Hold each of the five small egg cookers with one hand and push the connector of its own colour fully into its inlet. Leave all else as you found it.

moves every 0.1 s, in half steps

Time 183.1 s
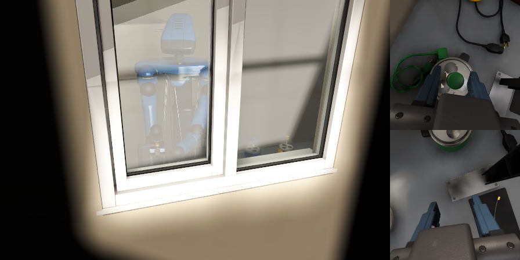C523 R448738665506591459401500487057e431731753 L450738612451582470448501586047e504695706

R500492524 L539400515497486498500
L547390513494476498500
L558390511488462499500
L566396517487452501500
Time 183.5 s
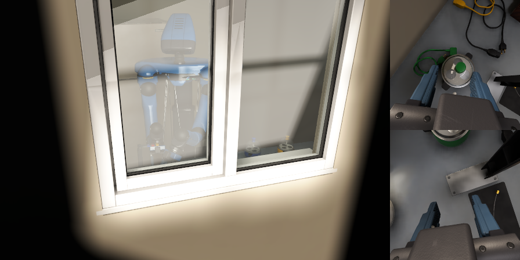C523 R448737668506591459401500487057e431732754 L461715615459580457433506574056e506702710

L569400526487450505500
L571404537486448510500
L575408547485448514500
L575416557485450519500
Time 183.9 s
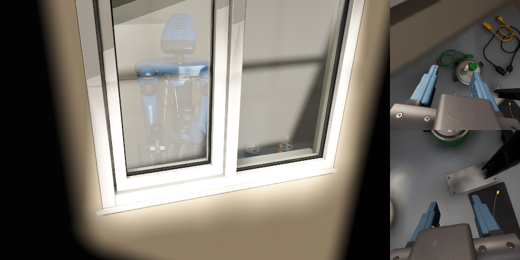C523 R448737668506591459401500486057e431732754 L477694623475572435410506542056e508709714

L575424564485450521500
L569434565485454521500
L558448560488462521500
L539466542491474516500
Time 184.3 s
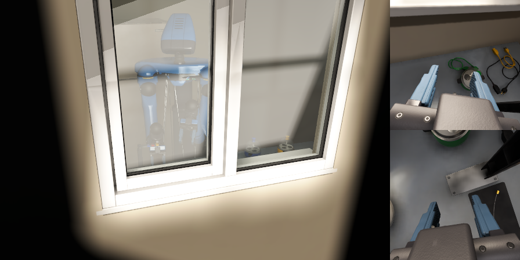C523 R448737668506591459401500486057e431732754 L491679637488561421401493510056e509714719

L516484519
hold
hold
hold
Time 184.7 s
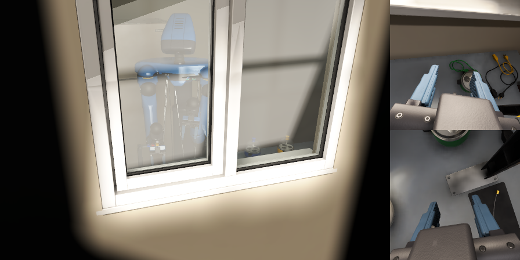C523 R448737668506591459401500487057e431732754 L493677640490559420401491506056e509715720

hold
R501498503
hold
hold
hold
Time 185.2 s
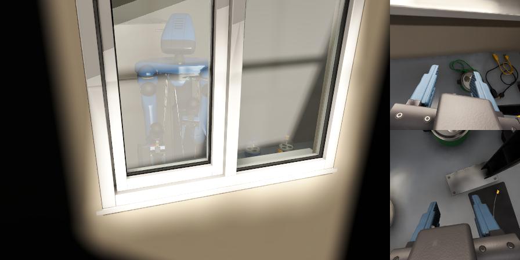C523 R448737668506591459401500487057e431732754 L493677640490559420401491506056e509715720

B502497497
B506489490
R497500501 B512477480
B518466471
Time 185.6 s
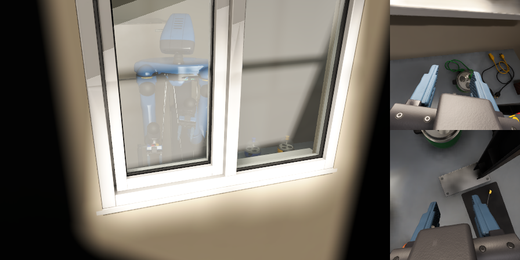C523 R440736668504591458401499490057e424732754 L485677638487559420401490509056e501715717

B523457463
L488502496 B526450457
R496500499500500500500 B528447454
B528447453
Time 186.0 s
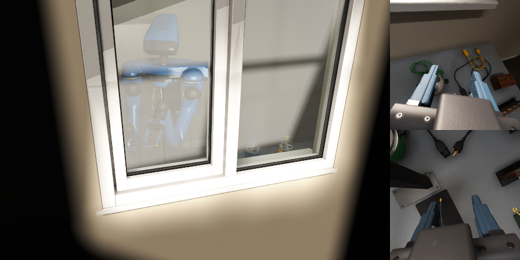C523 R398737665499591459400500503057e395732753 L438678630477559423403491521056e467715707

B526450456
B523455461
R503498502 B519464467
B514474476
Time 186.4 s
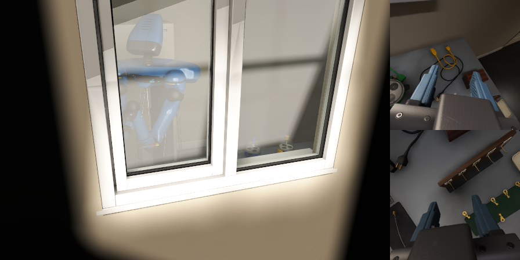C523 R359737669494591459401500515057e368732757 L395678629469559426406491533056e433715701

B508485487
B504495495
B504497495
B510491489
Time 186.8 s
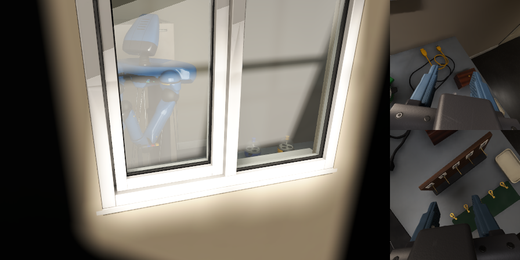C523 R352736671492591459402500517057e362732758 L386677629466559427407491536056e425715700

B516485483
B521480478
B525476474
B529473470
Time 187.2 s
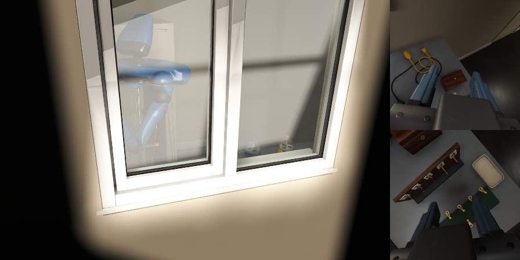C523 R332737671490591460403500524057e348732758 L363678628461559429410491542056e408715696

B530471467
B531470466
B532469465
B532469466
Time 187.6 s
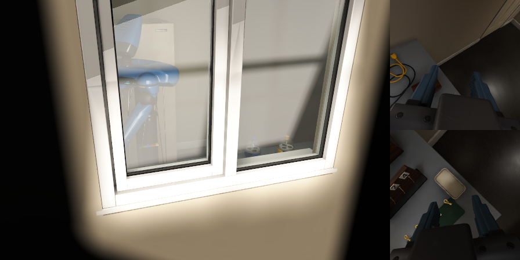C523 R302737675485591461406500534057e326732759 L329677628454559434414491551056e380715692

B530470467
B527474470
B524477473
B521481478
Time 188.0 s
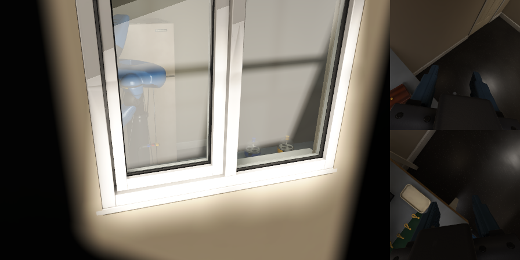C523 R274737681482591463410500543057e307732762 L297678632448559438420491559056e354715691

B516486484
B510491489
B504495495
hold
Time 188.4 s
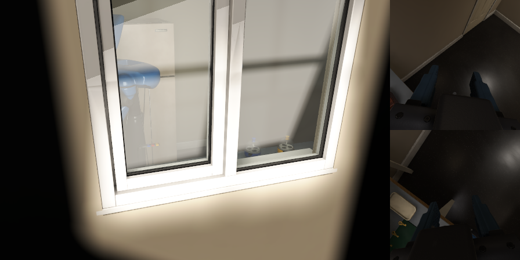C523 R264737684481591463411500546057e300732764 L284678634446559440422491561056e344715691

hold
hold
hold
hold
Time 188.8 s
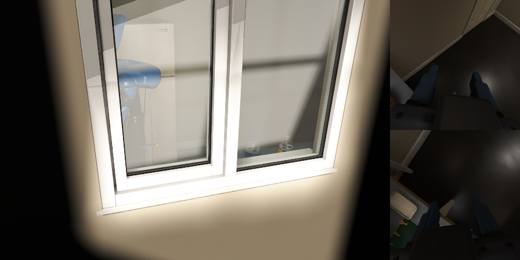C523 R265737684481591463411500546057e300732764 L286677634446559440422491561056e344715691

hold
hold
hold
L514514469503492499500
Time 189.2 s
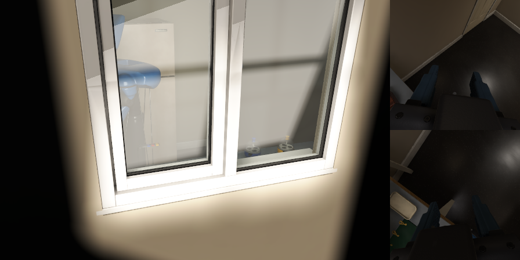C523 R265737684481591463411500546057e300732764 L285677634446559440422491561056e344715691

L527530436504484498500
L540544414507478497500
L553552403508474496500
L562556400508472496500
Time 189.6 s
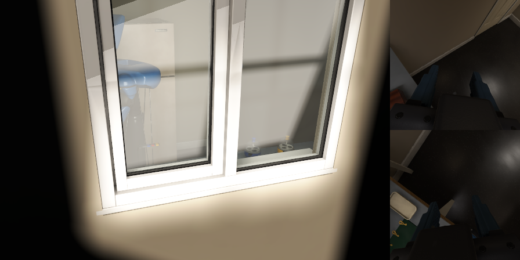C523 R265737684481591463411500546057e300732764 L294687617457563435413490548056e350716686

L569558404508472496500
L573558409508472496500
L577560414505472496500
L582562421505474496500
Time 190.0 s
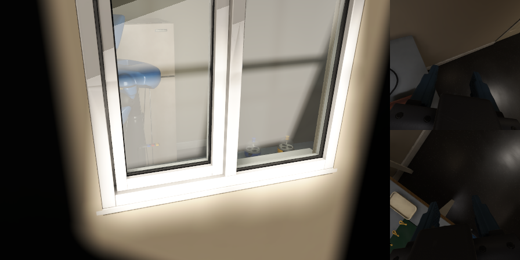C523 R265737684481591463411500546057e300732764 L310700596473568432404490528056e359718681

L586562426507474497500
L590562431507474497500
L593562436506474495500
L596564442506476495500
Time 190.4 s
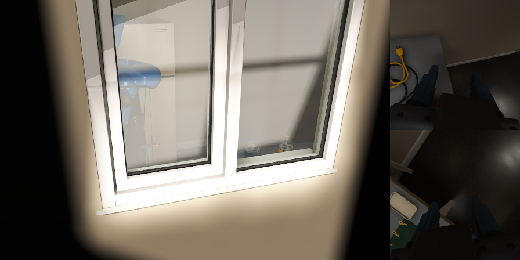C523 R265737684481591463411500546057e300732764 L330714581489572432401492508056e367719677

L597564448507476497500
L601566453507476497500
L603566460507476497500
L603566467507476497500
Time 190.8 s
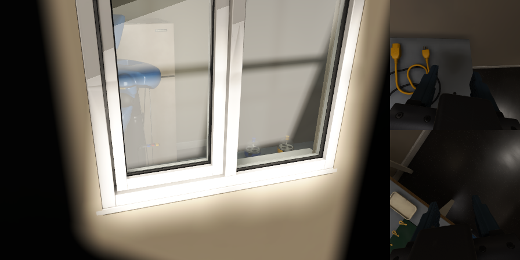C523 R265737684481591463411500546057e300732764 L352729570502576435401494490056e375720675

L605566471507478497500
L605568478505478496500
L608568485505478496500
L608568492506478499500
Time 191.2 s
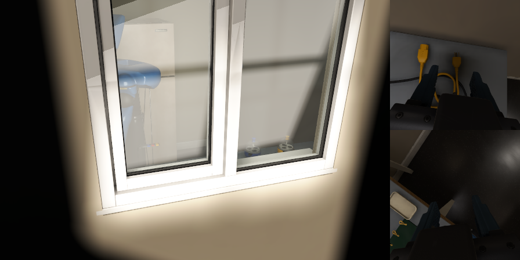C523 R265737684481591463411500546057e300732764 L376744565515579441404497473056e383722675

L604566497506478499500
L592558501507482497500
L573544504506486499500
L539524503503492499500
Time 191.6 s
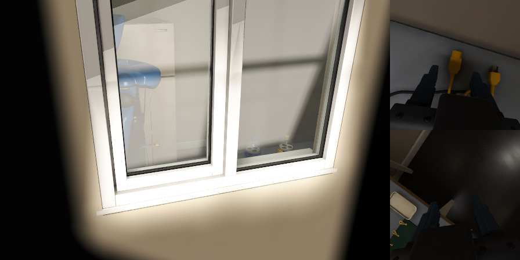C523 R265737684481591463411500546057e300732764 L396757565523582447409499459056e390723675

L510506502
hold
hold
L500500500
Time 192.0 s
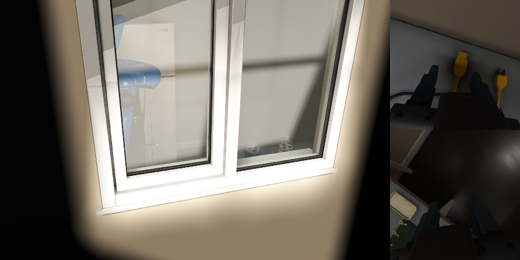C523 R265737684481591463411500546057e300732764 L397758565524582448409500458056e391723675

hold
L497514493502504501493
L490538479508510503500
L491548472508512503489
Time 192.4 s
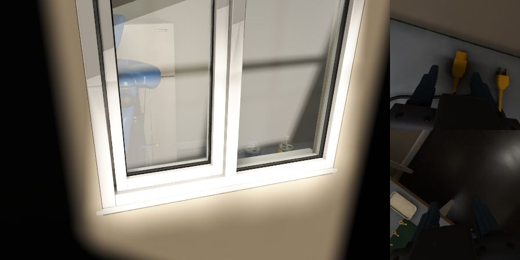C523 R265737684481591463411500546057e300732764 L397762563521583449408500462056e391721672

L498542474
L503532482502502501500
L504520488
L502508494
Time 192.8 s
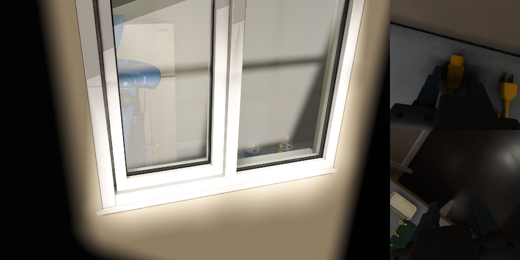C523 R265737684481591463411500546057e300732764 L397770559519585450407500464045e391717668

hold
L500500500
L500500500500500500460
L500500500500500500460
L502500501500500500460
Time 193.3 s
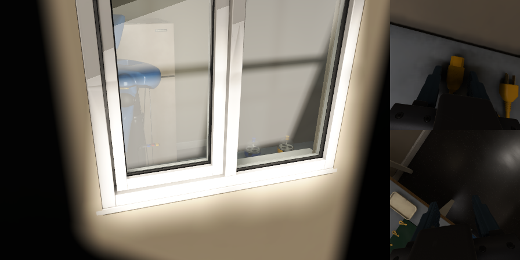C523 R265737684481591463411500546057e300732764 L397771558519585450407500464045e391717667

hold
hold
hold
hold
hold
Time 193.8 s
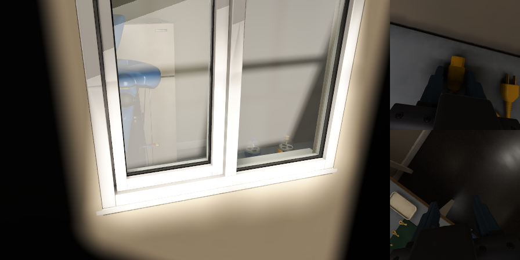C523 R265737684481591463411500546057e300732764 L397771559519585450407500464031e391717667

L499498502500500500461
hold
L500500500
hold
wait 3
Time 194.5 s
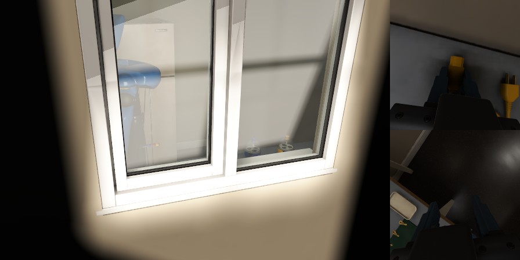C523 R265737684481591463411500546057e300732764 L397771559519585450407500464026e391717667

R511486471500490500500 L498464499497500498500
R521472439499478497500 L498426499492500497500
R533458418499470497500 L498398499490500498500
R542448408498466496500 L497382501486500495500
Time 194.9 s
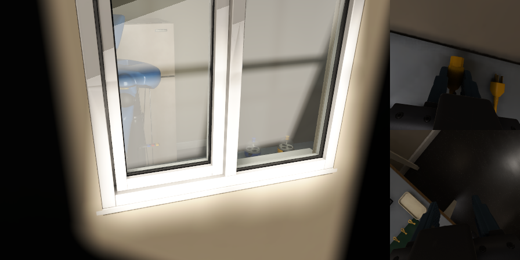C523 R269731672487591461405501533057e298726755 L397757558520582446406499465026e391718669

R548438407498464496500 L496372502485500494500
R552434412498464496500 L498372503485500494500
R554430418496464495500 L495372504485498494500
R559424422495464497500 L492372509486498495500
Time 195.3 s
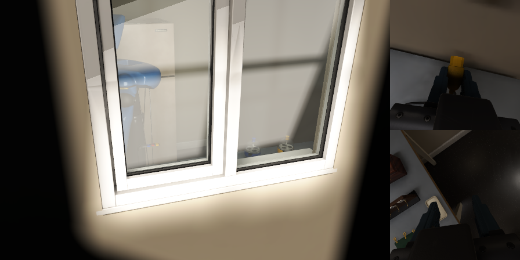C523 R280718653502591458400504506057e297712738 L396729559524574437407500464026e389718669

R562420428495464497500 L485378521488500496500
R564418435495464497500 L479388541490500498500
R566416444495466497500 L466410566492500502500
R570412451493466495500 L452428586492502509500
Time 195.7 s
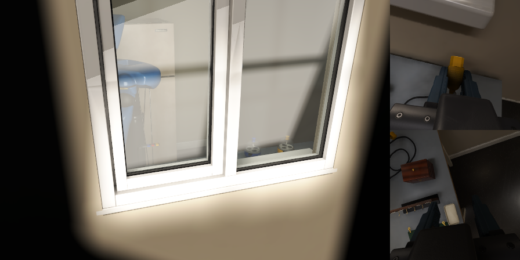C523 R295700638515590458403506479057e299695725 L390705568524568431406497465026e386717669

R572410460493466495500 L440430583486506520500
R570410466493466495500 L429422570481510528500
R563420473495470497500 L424420567479516530500
R549438483495478497500 L422422567481524528500
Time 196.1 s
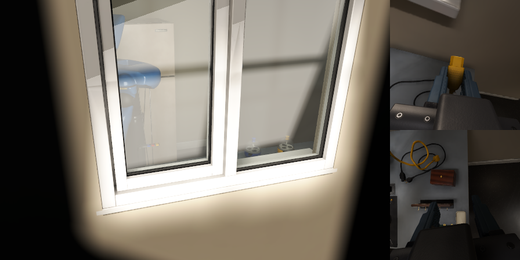C523 R310681630528587460411508455057e303677717 L375689585507560421406477474026e382721673

R527464492497488498500 L415430570483536515500
L407438574483548500500
L405444580481554492500
L410448584479554488500
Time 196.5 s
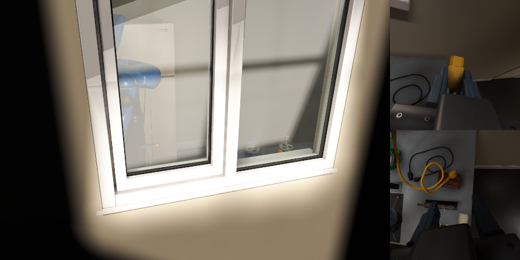C523 R313677629531587461414508450057e304673716 L356675601478549416404473509026e377721676

L428456576479548488500
L448468564484538489500
L471482538490522493500
hold
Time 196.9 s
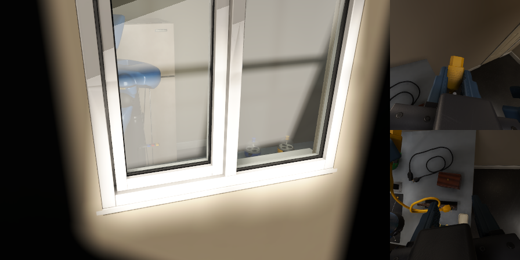C523 R313677629531587461414508450057e304673716 L344668615459542419409483537026e374722677

hold
hold
hold
L499498502
